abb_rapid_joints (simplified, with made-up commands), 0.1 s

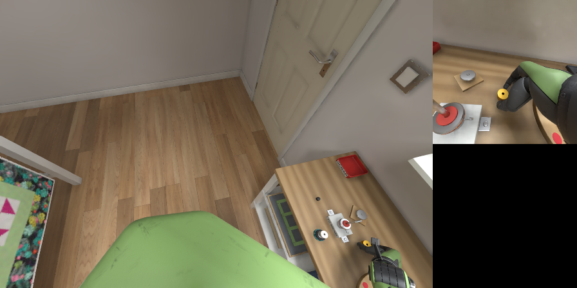R joints -16 35 85 -39 90, 405 -453 25, 33 17 -93, 45 -89 0, 21, tips 15 22 125, 15 72 125, 7 44 66, -10 42 58. Torso joints 870. Base. Camera 108 34 789, 44 26 -86, 51 -86 0
MoveAbsJ [-15.7,35.4,85.0,-39.3,90.1], v10, fine, tool0;
g_MoveTo 20.7;
Set_thumb [14.7,22.1,124.6];
Set_index [15.1,71.6,125.2];
Set_middle [6.7,44.1,65.6];
Set_ring [-10.0,41.7,58.1];
Set_torso [869.8];
Set_base [0.0,0.0,0.0];

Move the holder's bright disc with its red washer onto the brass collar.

MoveAbsJ [-17.4,36.8,88.8,-41.6,92.5], v200, fine, tool0;
g_MoveTo 31.3;
Set_thumb [14.7,14.6,124.6];
Set_index [15.0,78.7,125.2];
Set_middle [6.2,44.3,71.5];
Set_ring [-10.0,40.3,65.1];
Set_base [0.1,0.0,0.0];
